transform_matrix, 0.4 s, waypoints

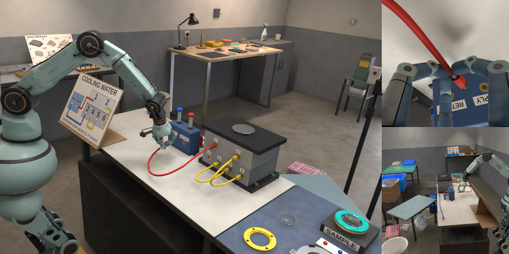R 489 -324 906, 28 6 -96, 70 67 25, 3, tips 0 -1 132, 14 10 132, -8 5 130. Base. Camera -362 -1371 1612, 64 66 -40, 74 -67 7
matrix: -0.654 0.702 0.281 0.489 0.742 0.668 0.057 -0.324 -0.148 0.246 -0.958 0.906; gripper: 0.003; thumb: 0.000 -0.001 0.132; index: 0.014 0.010 0.132; middle: -0.008 0.005 0.130
base: 0.000 0.000 0.000

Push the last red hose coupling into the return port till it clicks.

matrix: -0.510 0.807 0.297 0.503 0.846 0.533 0.004 -0.347 -0.155 0.253 -0.955 0.902; gripper: 0.000; thumb: 0.000 0.010 0.124; index: -0.001 -0.001 0.121; middle: 0.002 -0.001 0.122
